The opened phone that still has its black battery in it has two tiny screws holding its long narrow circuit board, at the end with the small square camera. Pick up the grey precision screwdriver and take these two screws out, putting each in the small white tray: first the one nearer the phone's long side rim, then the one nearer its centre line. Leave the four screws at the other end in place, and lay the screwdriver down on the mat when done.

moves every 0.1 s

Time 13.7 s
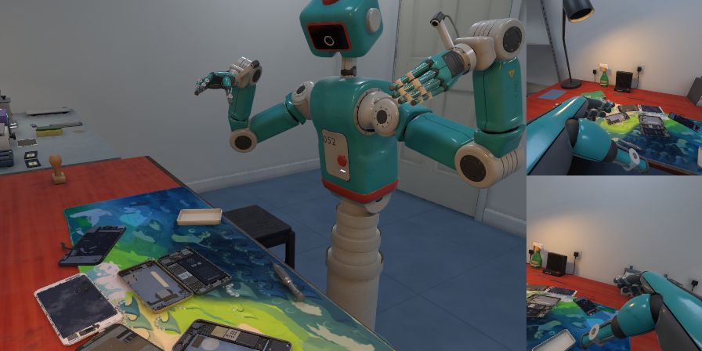C518 R472529483496560420414457472063t510492581i514569582m503570583r492570580l481569568e486565538 L549517398421554528537506593063t510508581i514431582m503430583r492430580l481431568e597549416

R501500501 L501499502
Lm500501500
Li499500500m500513499r500507501l500501501
R500499502 Li497500500m500529490r500528496l501516505
L500500501i496500500m501537475r501542478l504536497
Lm501528471r502535465l505541479
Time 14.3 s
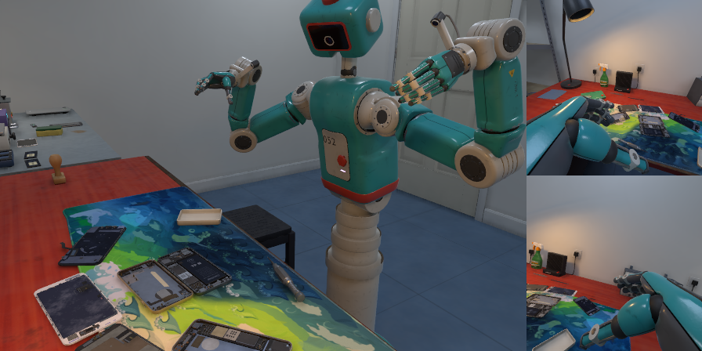C518 R472529484496560420414457472063t510492581i514569582m503570583r492570580l481569568e486565538 L549517398421554528537506593054t510508581i511431582m503458574r492456576l483447572e597549416

Lr501517470l504527470
Ll501509474
Lm500501495l500501489
Lr500500498l500500495
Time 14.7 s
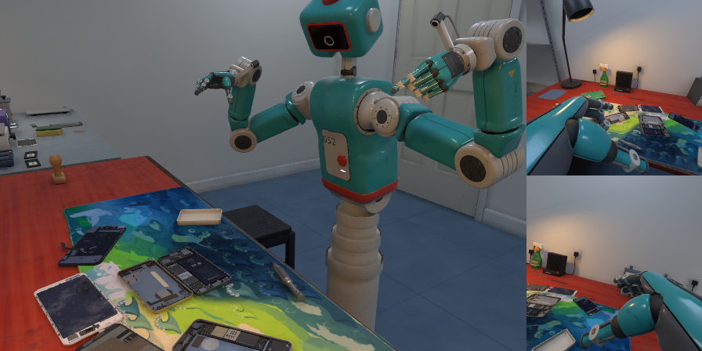C518 R472529484496560420414457472063t510492581i514569582m503570583r492570580l481569568e486565539 L549517398421554528537506593047t510508581i510431582m504471552r493473547l486475541e597549416

Lm501500497l500499498
L499501500500501500500l500499498
L496503498501504499500m500500499r500500499
L493507496501506499500r500500499e495502498
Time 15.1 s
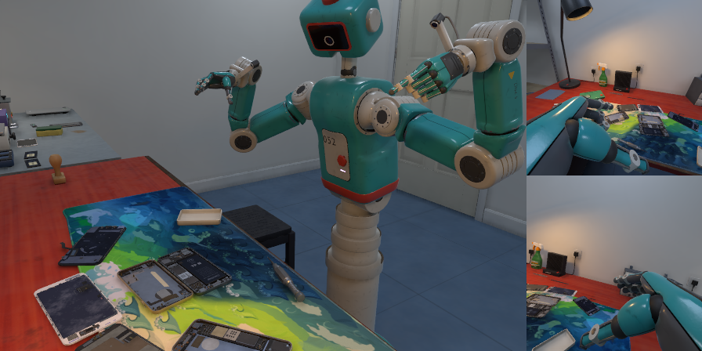C518 R472529484496560420414457472063t510492581i514569582m503570583r492570580l481569568e486565539 L548517398422554531539505592047t510508581i510431582m504471549r493473545l486474539e597549416

L490511494501508498500r500500499e492504497
L487514492502510498500e492504497
L483517490502512498500e492503497
L480520490502514499500e489504496
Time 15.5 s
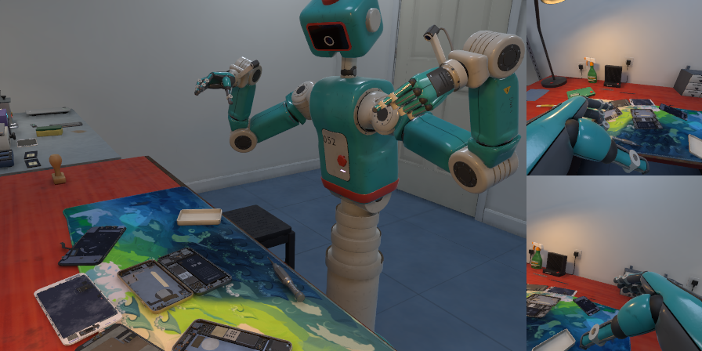C518 R472529484496560420414457472063t510492581i514569582m503570583r492570580l481569568e486565539 L543523394429555543552501585047t510508581i510431582m504471549r493474544l486474539e594551414

L477523491502515499500e486505496
L474526491502516499500e485504496
L472529492501516499500e483503495
L471532494500515499500e482503495
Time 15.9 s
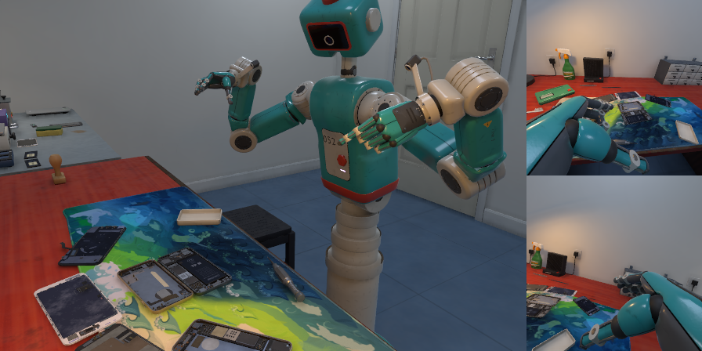C518 R472529484496560420414457472063t510492581i514569582m503570583r492570580l481569568e486565539 L532535390441555560570498571047t510508581i510431582m504471549r493474544l486474539e588553412

L470533496499514499500e482502496
L470534497497514499500e480500496
L472535499496513498500e479499496
L474535500495511498500e480499497
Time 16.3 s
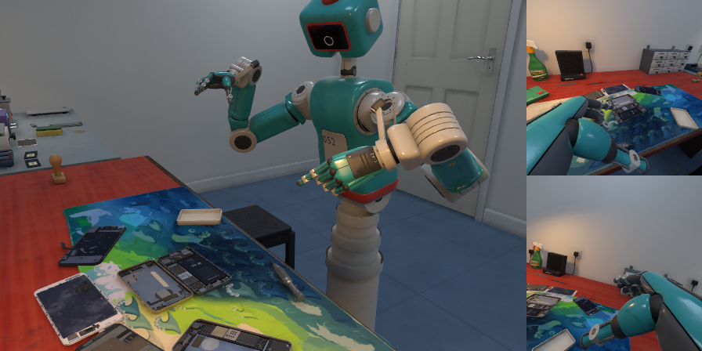C518 R472529484496560420414457472063t510492581i514569582m503570583r492570580l481569568e486564539 L520549388456558569583498555047t510508581i510431582m504471549r493474544l486474539e580553411

L477533500493509497500e480498497
L481531499492508496500e481495497
L486528499491508496500e482495498
L490525498491507496500e483495499
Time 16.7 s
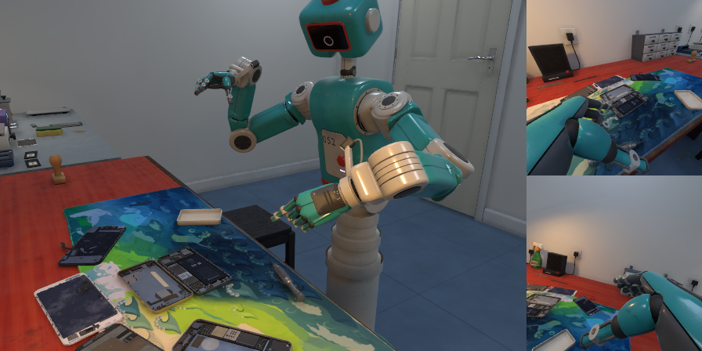C518 R472529484496560420414457472063t510492581i514569582m503570583r492570580l481569568e486564539 L511563387467567567590500544047t510508581i510431582m504471549r493474544l486474539e573551410

L492522497491505496500e485495499
L495518496491504496500e487495500
L498513497492503497500e489496499
L500509498494502498500e491497499
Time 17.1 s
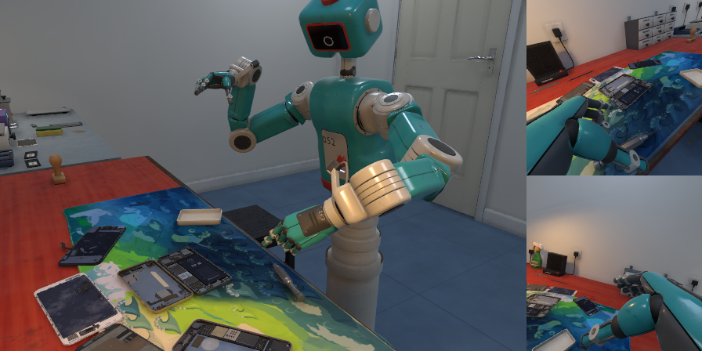C518 R472529484496560420414457472063t510492581i514569582m503570583r492570580l481569568e486564539 L509571384475576560592500538047t510508581i510431582m504471549r493474544l486474539e569549409

L500505499496501499500e493498500
L500502500498501499500
hold
L501500502
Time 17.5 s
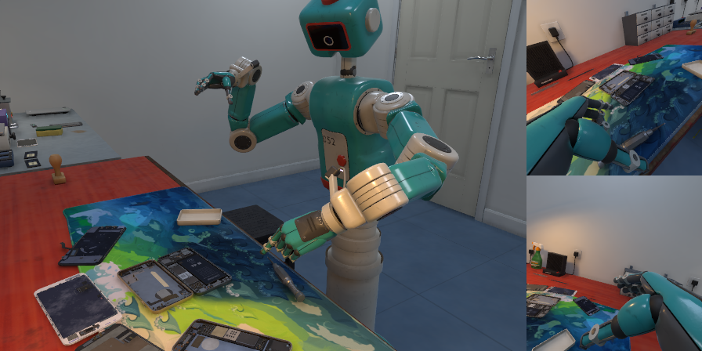C518 R472529484496560420414457472063t510492581i514569582m503570583r492570580l481569568e486564539 L509573383477579558593500537047t510508581i510431582m504471549r493474544l486474539e567549409

hold
hold
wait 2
L501499503
L502498504
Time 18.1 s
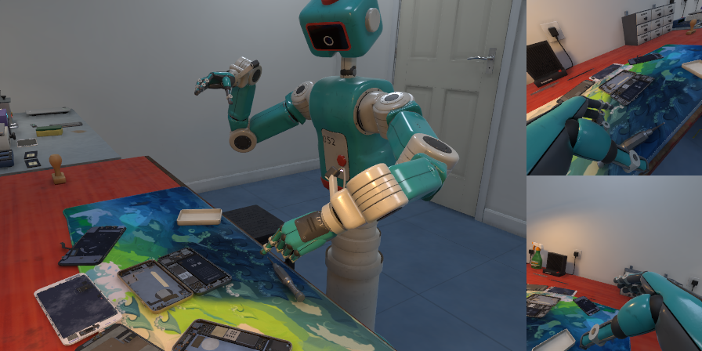C518 R472529484496560420414457472063t510492581i514569582m503570583r492570580l481569568e486564539 L509573384477579558593500537047t510508581i510431582m504471549r493474544l486474539e568549409

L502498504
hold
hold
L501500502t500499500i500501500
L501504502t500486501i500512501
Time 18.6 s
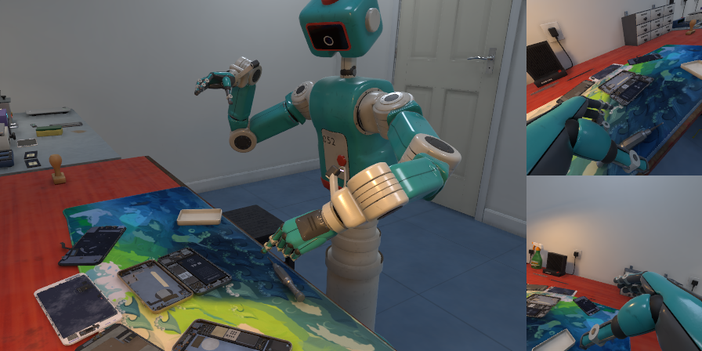C518 R472529484496560420414457472063t510492581i514569582m503570583r492570580l481569568e486564539 L509573384477579558593500537046t510507581i510431582m504471549r493474544l486474539e569549409

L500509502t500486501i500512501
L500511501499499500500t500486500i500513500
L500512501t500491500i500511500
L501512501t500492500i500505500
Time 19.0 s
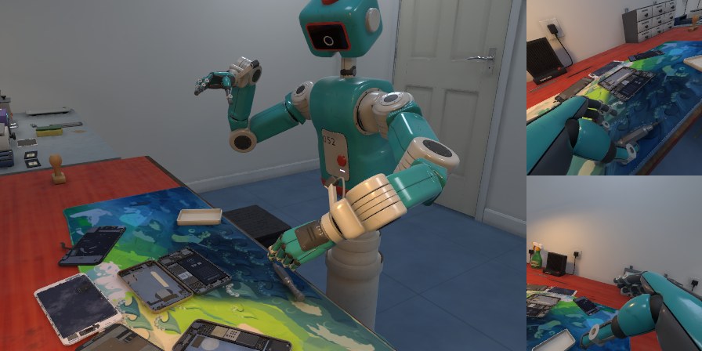C518 R472529484496560420414457472063t510492581i514569582m503570583r492570580l481569568e486564539 L509577384477579557593500538023t510492582i510446583m504471549r493474544l486474539e568551410

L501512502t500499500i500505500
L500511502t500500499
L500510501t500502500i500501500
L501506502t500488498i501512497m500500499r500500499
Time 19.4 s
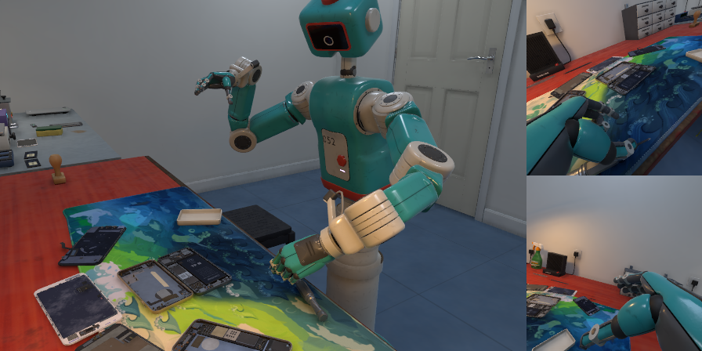C518 R472529484496560420414457472063t510492581i514569582m503570583r492570580l481569568e486564539 L508583383477579557593500538019t510490582i510450583m504471549r493474544l486474539e566553410

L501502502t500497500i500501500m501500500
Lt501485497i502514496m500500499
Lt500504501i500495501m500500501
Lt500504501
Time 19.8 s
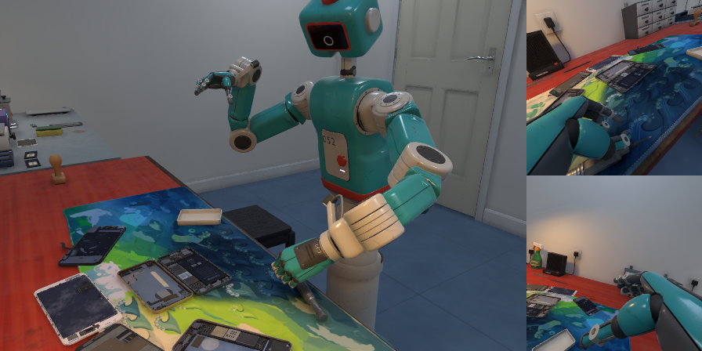C518 R472529484496560420414457472063t510492581i514569582m503570583r492570580l481569568e486564539 L508583383477579557593500538004t511480581i511460581m504472548r493474543l486474539e566553410

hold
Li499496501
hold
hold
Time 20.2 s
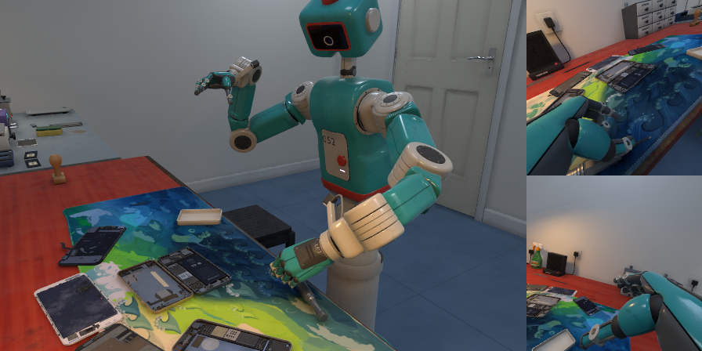C518 R472529484496560420414457472063t510492581i514569582m503570583r492570580l481569568e486564539 L508583383477579557593500538016t510487582i510451583m504472549r493474543l486474539e566553410

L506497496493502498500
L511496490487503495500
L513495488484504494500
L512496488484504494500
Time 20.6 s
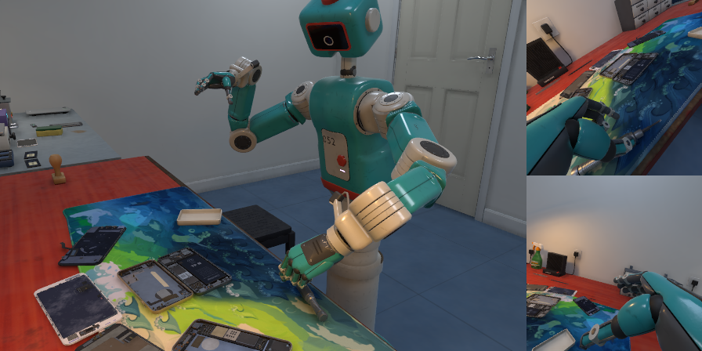C518 R472529484496560420414457472063t510492581i514569582m503570583r492570580l481569568e486564539 L512582378485589543594500533016t510487582i510451583m504472549r493474543l486474539e567551410

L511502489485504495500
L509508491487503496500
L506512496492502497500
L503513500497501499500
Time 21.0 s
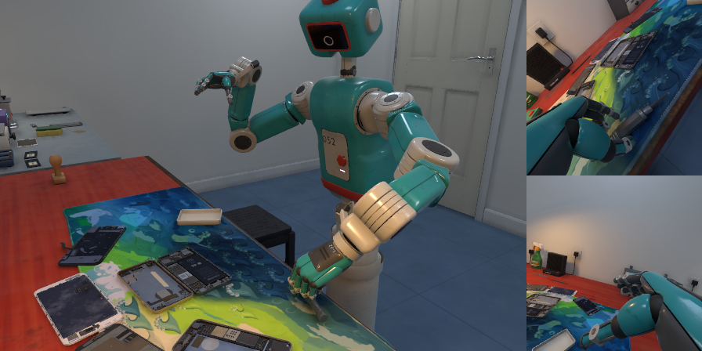C518 R472529484496560420414457472063t510492581i514569582m503570583r492570580l481569568e486564539 L515586374491595529596500530016t510487582i510451583m504472549r493474543l486474539e568550410

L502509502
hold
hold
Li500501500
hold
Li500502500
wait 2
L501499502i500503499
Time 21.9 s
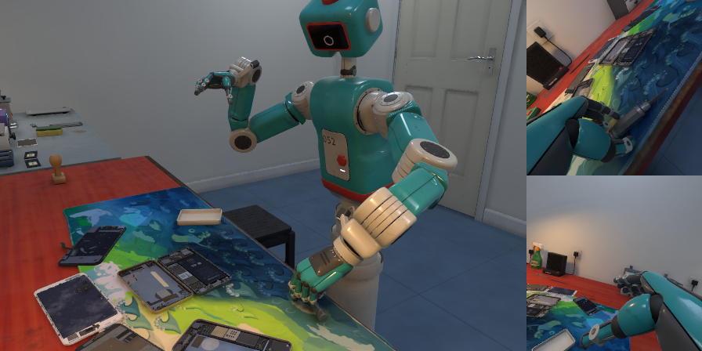C518 R472529484496560420414457472063t510492581i514569582m503570583r492570580l481569568e486565539 L516588374491595529596500529016t510487582i510451583m504472549r493474543l486474539e568551410

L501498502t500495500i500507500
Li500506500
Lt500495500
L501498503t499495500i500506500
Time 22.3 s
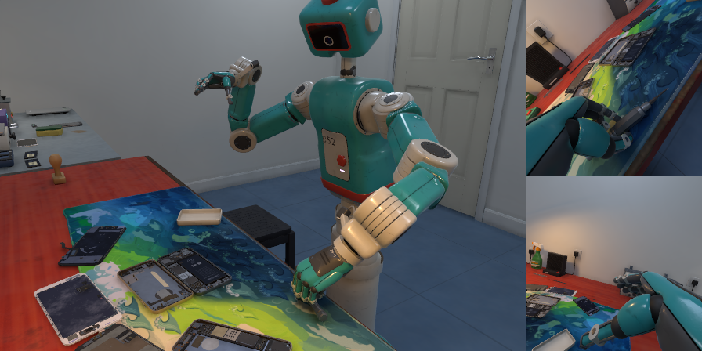C518 R472529484496560420414457472063t510492581i514569582m503570583r492570580l481569568e486564539 L516587374491595529596500529008t510482582i510457583m504472549r493474543l486474539e568551410

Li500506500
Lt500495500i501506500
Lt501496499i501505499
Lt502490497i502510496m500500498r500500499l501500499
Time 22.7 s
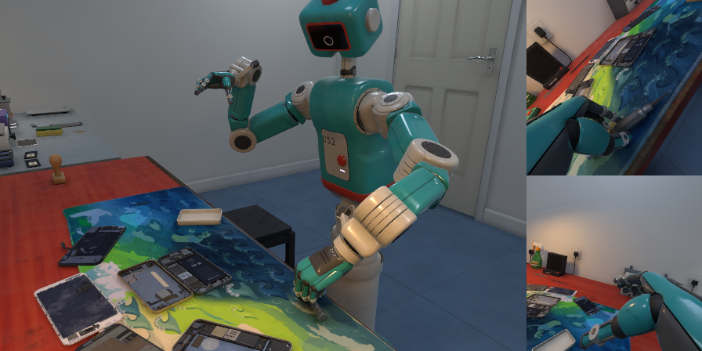C518 R472529484496560420414457472063t510492581i514569582m503570583r492570580l481569568e486564539 L516587374491595529596500530005t510481583i510459584m504472549r493474543l486474539e568551410

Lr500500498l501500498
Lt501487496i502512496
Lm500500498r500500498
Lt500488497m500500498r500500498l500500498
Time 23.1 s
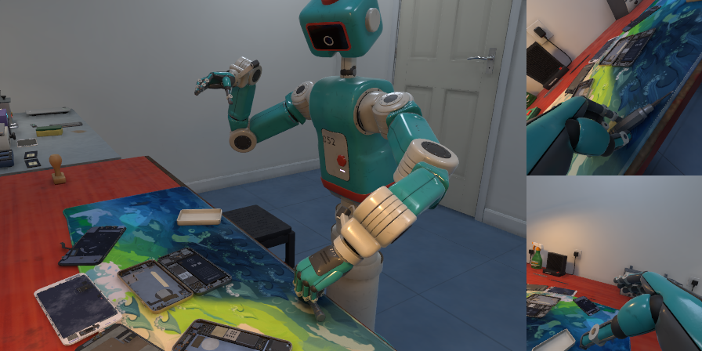C518 R472529484496560420414457472063t510492581i514569582m503570583r492570580l481569568e486564539 L516587374491595529596500530004t510480582i511460584m504471547r493474541l486474537e568551410

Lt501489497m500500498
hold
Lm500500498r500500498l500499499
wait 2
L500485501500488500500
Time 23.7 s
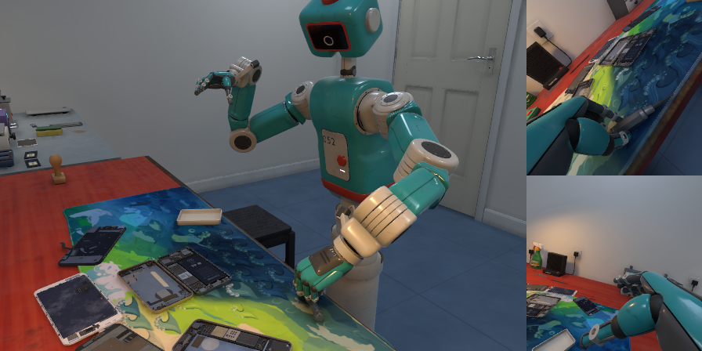C518 R472529484496560420414457472063t510492581i514569582m503570583r492570580l481569568e486564539 L516587374491595529596500530004t509480582i511460584m504471544r493474539l486473535e568551410

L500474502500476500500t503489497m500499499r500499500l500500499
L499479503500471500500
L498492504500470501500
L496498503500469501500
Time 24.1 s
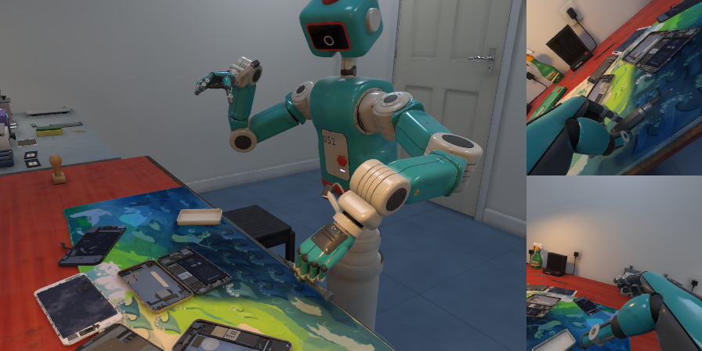C518 R472529484496560420414457472063t510492581i514569582m503570583r492570580l481569568e486564539 L515580374483595525581499559005t511480583i511460584m504470543r493473539l485473534e578548409

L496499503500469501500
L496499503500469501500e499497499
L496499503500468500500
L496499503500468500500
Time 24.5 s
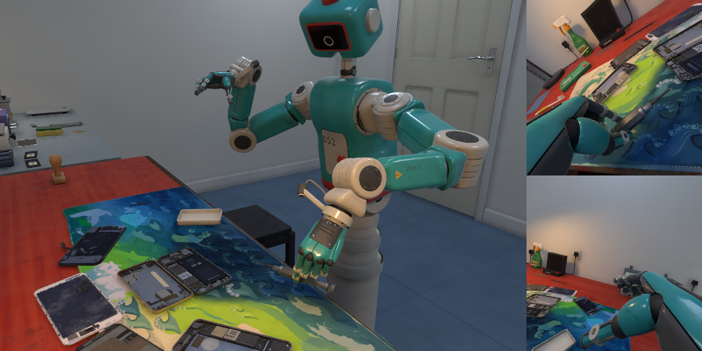C518 R472529484496560420414457472063t510492581i514569582m503570583r492570580l481569568e485565539 L513580375472595513542500591005t511480583i511460584m504470543r493473539l485473534e580547409

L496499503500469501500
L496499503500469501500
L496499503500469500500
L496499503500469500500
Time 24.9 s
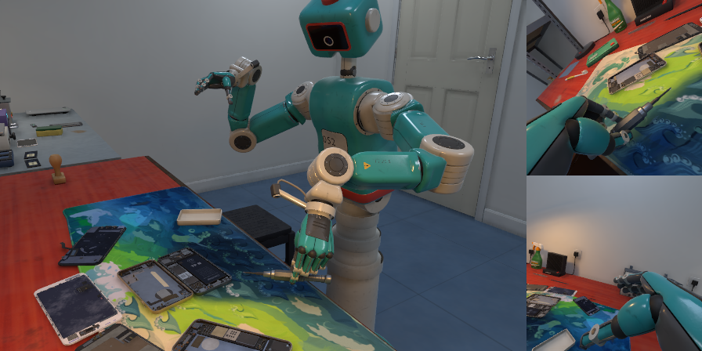C518 R472529484496560420414457472063t510492581i514569582m503570583r492570580l481569568e485564539 L511580375469595500499500600005t511480583i511460584m504470543r493473539l485473534e573549409

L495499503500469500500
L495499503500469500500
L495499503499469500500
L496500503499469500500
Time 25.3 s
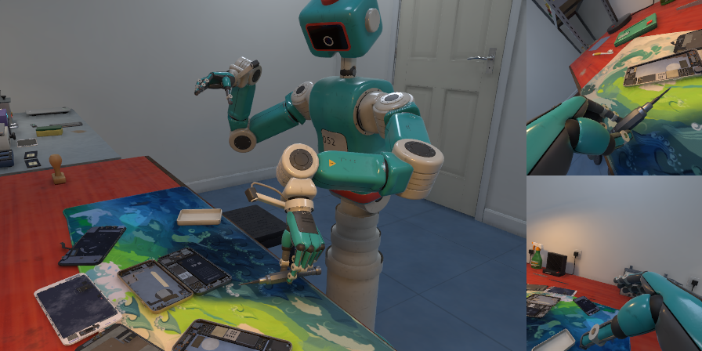C518 R472529484496560420414457472063t510492581i514569582m503570583r492570580l481569568e486564539 L508580376473595486455500589005t511480583i511460584m504470543r493473539l485473534e561551411

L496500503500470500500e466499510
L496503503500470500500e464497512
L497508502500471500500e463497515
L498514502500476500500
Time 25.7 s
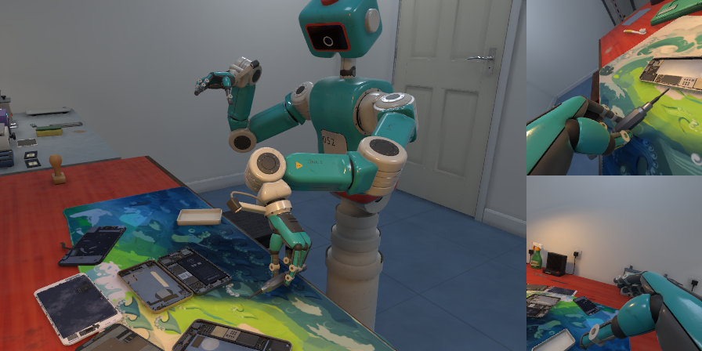C518 R472529484496560420414457472063t510492581i514569582m503570583r492570580l481569568e485564539 L506582376480595477424500565005t511480583i511460584m504470543r493473539l485473534e548551415

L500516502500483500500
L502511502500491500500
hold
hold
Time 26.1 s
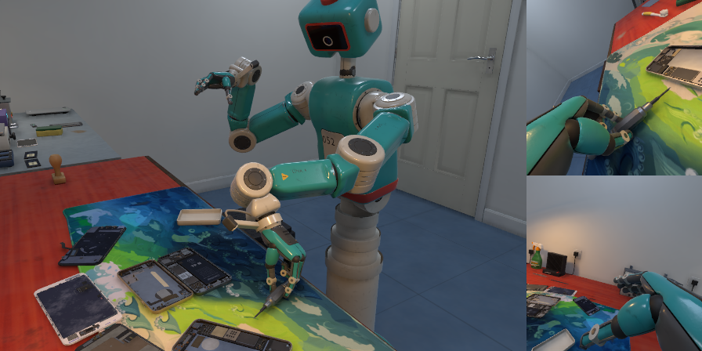C518 R472529484496560420414457472063t510492581i514569582m503570583r492570580l481569568e486564539 L506587376485595473412500548005t511480583i511460584m504470543r493473539l485473534e542552419

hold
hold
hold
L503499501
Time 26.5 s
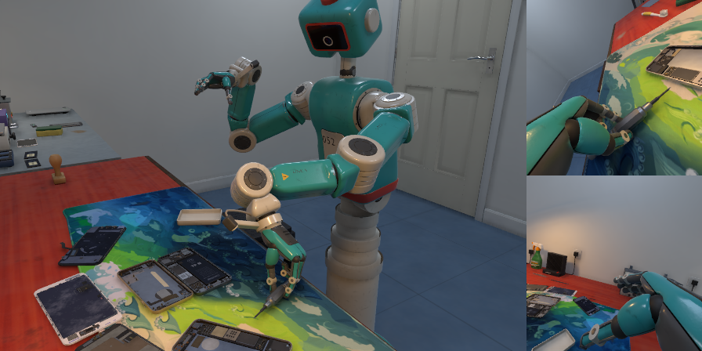C518 R472529484496560420414457472063t510492581i514569582m503570583r492570580l481569568e486564539 L506587376485595473412500548005t511480583i511460584m504470543r493473539l485473534e542552419

hold
hold
hold
Lt501494498i500506498
Lt501500500i500501500
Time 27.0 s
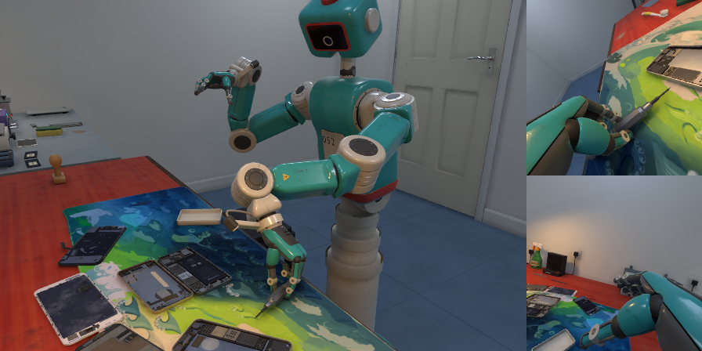C518 R472529484496560420414457472063t510492581i514569582m503570583r492570580l481569568e486564539 L506587376485595473412500548005t511480583i511460584m504470543r493473539l485473534e542552419

Lt500502500i500498500
Lt500504500i500496500
Lt499509499i500490499m500500502r500500501l500500501
Lt499507499i499491499m500501503r500501502l500500502
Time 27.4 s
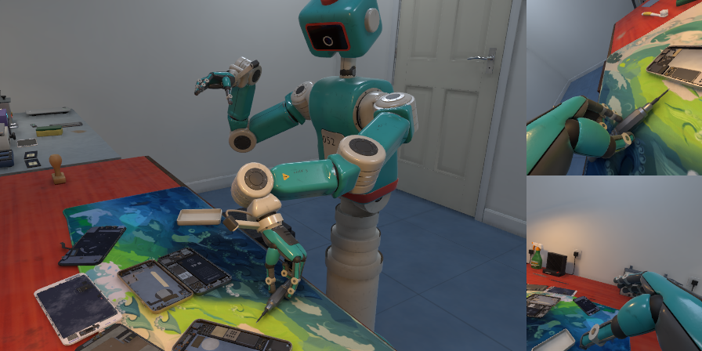C518 R472529484496560420414457472063t510492581i514569582m503570583r492570580l481569568e486564539 L506587376485595473412500548011t511484583i511456584m504470543r493473539l485473534e542552419

Lt499503499i499495499m500500504l500501502
Lt499500500m500500504r500501502l501502502
Lm500500503r500500503l501501503
hold
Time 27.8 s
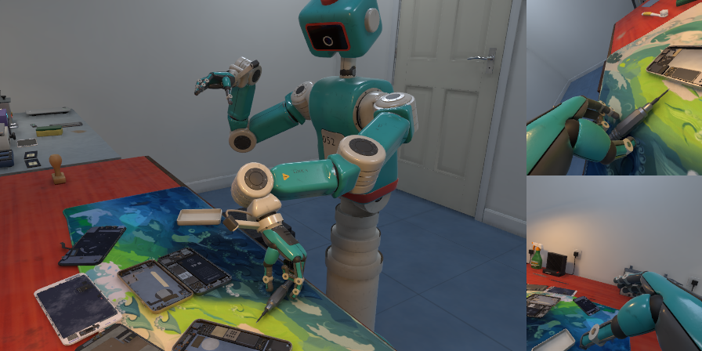C518 R472529484496560420414457472063t510492581i514569582m503570583r492570580l481569568e486564539 L506587376485595473412500548017t510488582i510451583m504471548r493474541l486475537e542552419

Lt500499500
Ll500500501
hold
L502497501499501500500i500501500
L500483502499507500500
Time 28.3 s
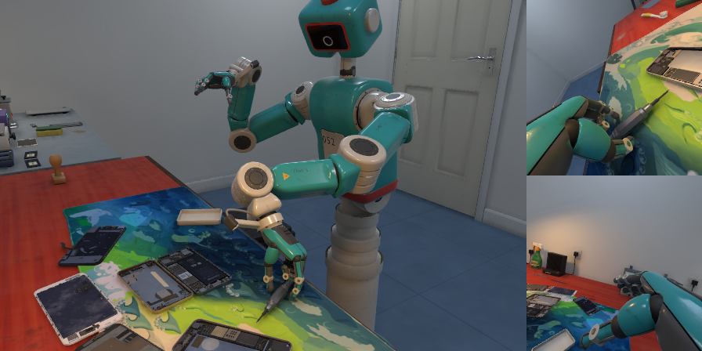C518 R472529484496560420414457472063t510492581i514569582m503570583r492570580l481569568e486564539 L506586376485595473413501550016t510487582i510451583m504471549r493474543l486475539e542552419

L497471504498515499500
L489476506496522496500
L482488508493526493500t500495500i500504500
L477496510491528492500
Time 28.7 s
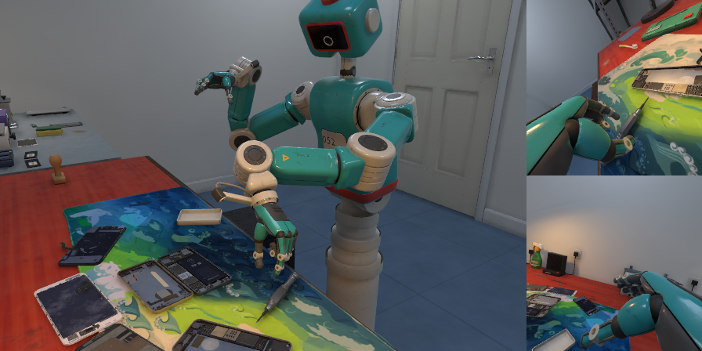C518 R472529484496560420414457472063t510492581i514569582m503570583r492570580l481569568e486564539 L500578378483594471434511574013t510485582i510453583m504471549r493474543l486475539e545550416

L476499511491529493500i500504500
L476499510491529493500t500496500i500504500
L476499510491529492500t500496500i500504500
L476499510491528492500t500496500i500504500
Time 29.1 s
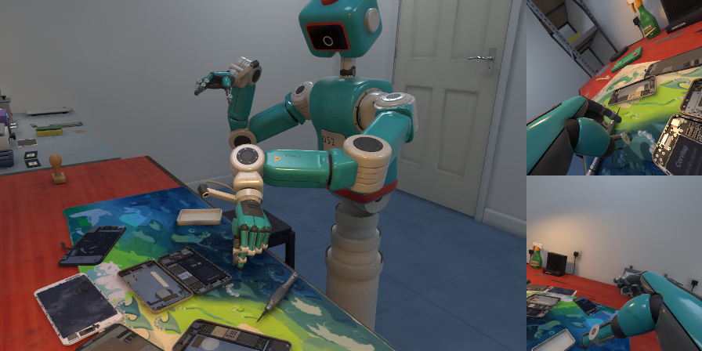C518 R472529484496560420414457472063t510492581i514569582m503570583r492570580l481569568e486564539 L489578382480592467472527592006t510480582i510458583m504471549r493474543l486475539e545551417

L476499510491528493500t500496500i500504500
L476499510491529493500t500496500i500504500e496496501
L476498509491529492500t499496500i500505500
L476498509491528492500t500495500i501505500
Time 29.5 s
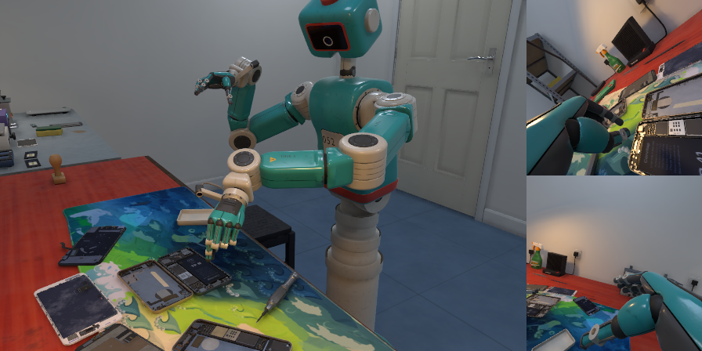C518 R472529484496560420414457472063t510492581i514569582m503570583r492570580l481569568e485564539 L478577385476590464515540590000t510476582i510462583m504471549r493474543l486475539e544549417

L476499510491528493500t500495500i501505500
L477500510491529493500t500495500i501505499
L478502511491529493500t500495498i500506498
L482511514494529496500t501490496i502511496m500500498r500500498l500500499
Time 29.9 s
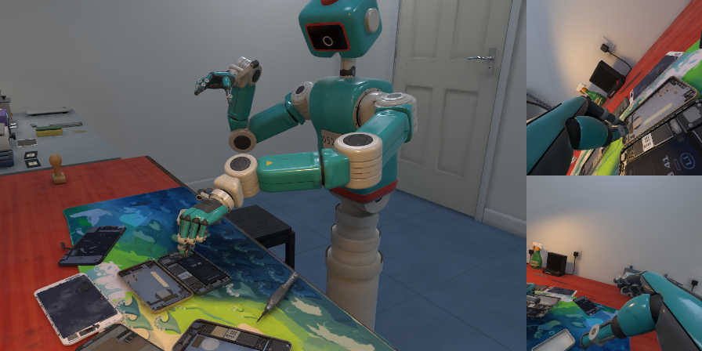C518 R472529484496560420414457472063t510492581i514569582m503570583r492570580l481569568e485564539 L468579390470588463554547570000t510473582i511466583m504471549r493474543l486475539e542549418

L487519516498528498500t501494498i501506498l500500498
L494515511500518500500m500500498
Lt501494499i498505498m500500498r500500498
L501500502500501500500t501494499i499504499m500500499r500499499l500499499
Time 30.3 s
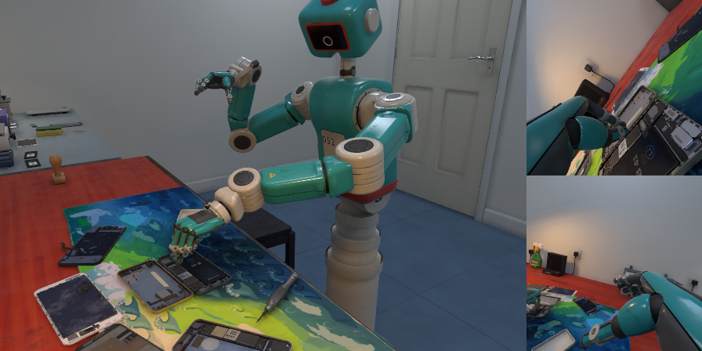C518 R472529484496560420414457472063t510492581i514569582m503570583r492570580l481569568e485564539 L464584393463588470568547556000t509473583i512468582m504471546r494474541l486474537e543552418

Li500503499r500499500l500499500
Lm500500501r500500501
L502499500t501493498i501505498r500500501
hold
Li501506498
Lt501493497m500500499r500500499
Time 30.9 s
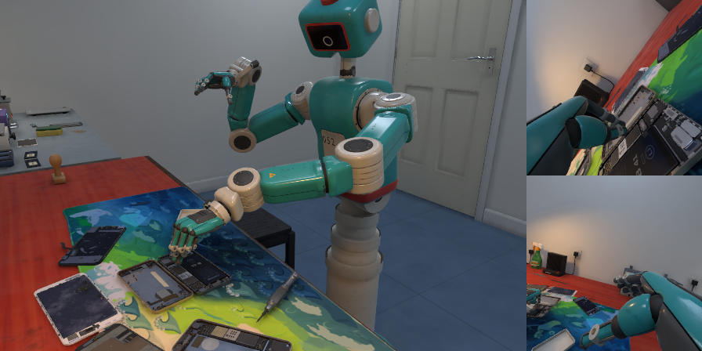C518 R472529484496560420414457472063t510492581i514569582m503570583r492570580l481569568e485564539 L464584393464588470568547556000t508472583i511466583m504471547r494473541l486474537e543552418

Lt502493497l500500499
Lt502494498i501506498
hold
Lt502494498
L501499500i501505498
hold
Lt502495498
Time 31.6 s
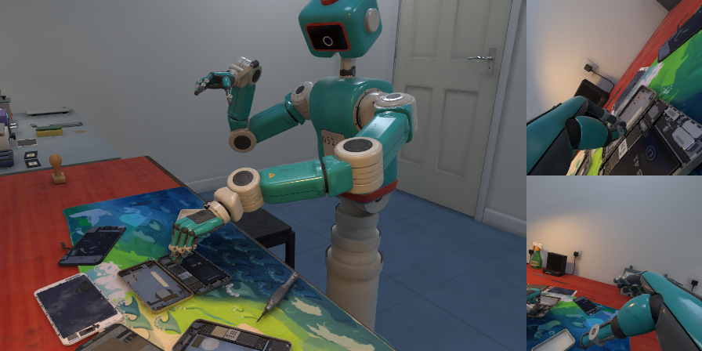C518 R472529484496560420414457472063t510492581i514569582m503570583r492570580l481569568e485564539 L464584393464588470568547556000t508473582i513468582m504471546r494473540l486474536e543552418

Lt501497499i500500499l501500501
Lt501498499i499499500m500500501r500500501
Lm500500502r500500502l500501502
Lt501496499
Lt502495498i501501499
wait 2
Lt501494499i500502499
Lt501494498m500500499r500500499l501499499
hold
Lt502497499i500499500
Lt502496499i500500499m500500501r500500501l500500501
L502500501i500501499m500500501r500500501
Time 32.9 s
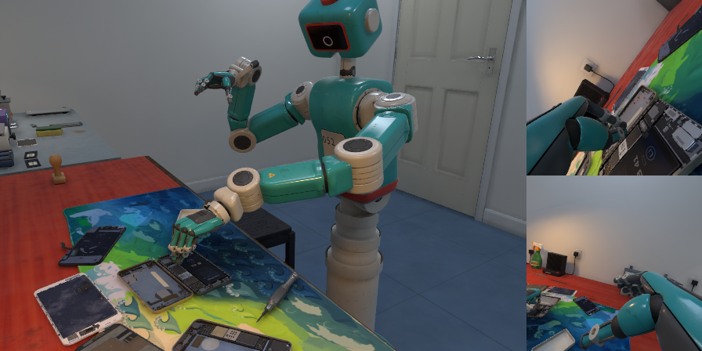C518 R472529484496560420414457472063t510492581i514569582m503570583r492570580l481569568e485564539 L464584393464588470568547556000t508473582i513468582m504471547r494473542l486474538e543552418

L502503501
L502505501i500501500
L501504501t501496499i500500499
L501502501
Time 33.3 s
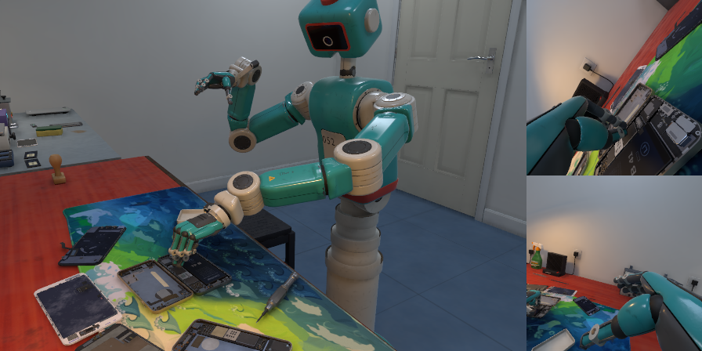C518 R472529484496560420414457472063t510492581i514569582m503570583r492570580l481569568e485564539 L464585393464588470568547556000t508473582i513468582m504471548r494473543l486474539e543553419

L502501501t501494498i500503498m500500499r500500499l500500499
L502501501t501495498i500501499
L502501501t502497499i500499500
L502501502m500500501r500500501
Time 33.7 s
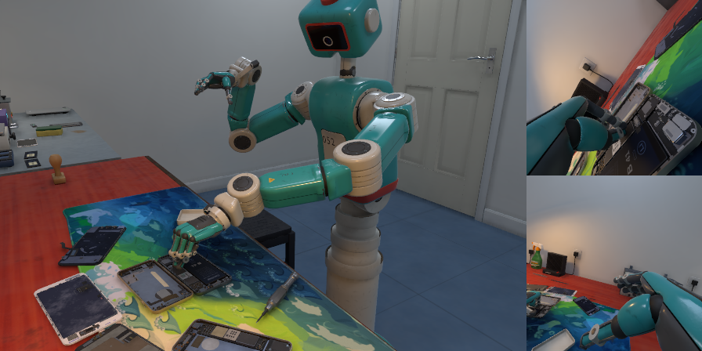C518 R472529484496560420414457472063t510492581i514569582m503570583r492570580l481569568e485564539 L464586393464588470568547556000t507472582i513469582m504471547r494473542l486474538e543553419

L506501504t502497499i500500499r500500501l500500501
L511501506t502496499i500502499
L513501507t502496499i501503499m500500499r500500499l500500499
L513500508i501503498m500500498r500500498
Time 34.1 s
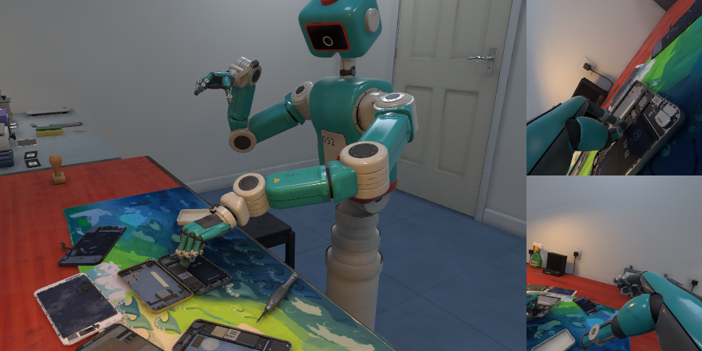C518 R472529484496560420414457472063t510492581i514569582m503570583r492570580l481569568e485564539 L467587395464588470568547556000t507470581i513468582m504471548r494473542l486474538e546554417

L513500508t502498499i500502499
L513501507i499501499
L512501507t502500500i499499500m500500501r500500501l500500501
L512500507t502499500i500500499
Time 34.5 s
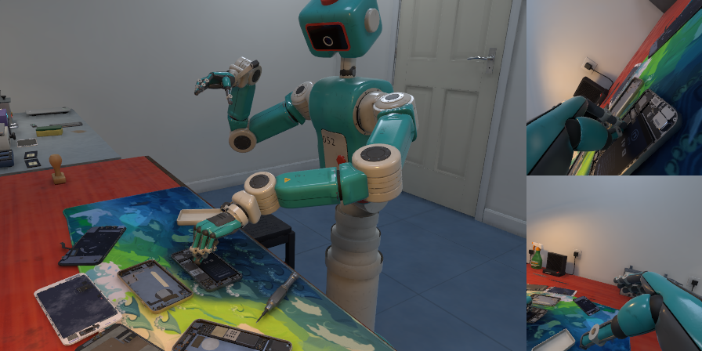C518 R472529484496560420414457472063t510492581i514569582m503570583r492570580l481569568e485564539 L472587398464588470568547556000t506469580i513469582m504471546r494473541l486474537e551555415

L513500507t503497499i501503498
L512501506t503495499i500505498m500500499r500500499l501500499
L507501504t503496499i500504498
Lt503498500i499501499
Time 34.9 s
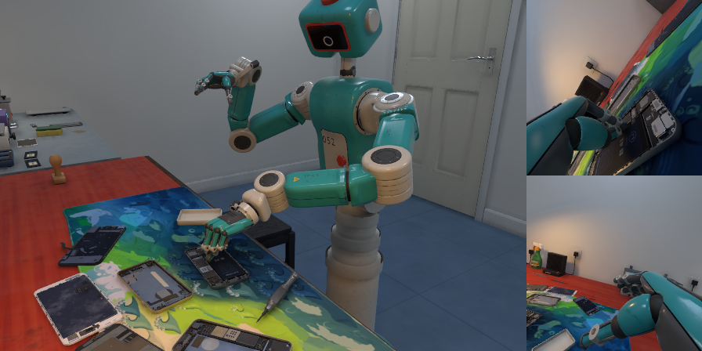C518 R472529484496560420414457472063t510492581i514569582m503570583r492570580l481569568e485564539 L476587400464588470568547556000t507468580i513470582m504471546r494473541l486474537e554555414

L501501501t503501501i499499500m500500501r500500501l500500501
hold
Lm500500502
Lt504501502i499501500r500500501l500500501
hold
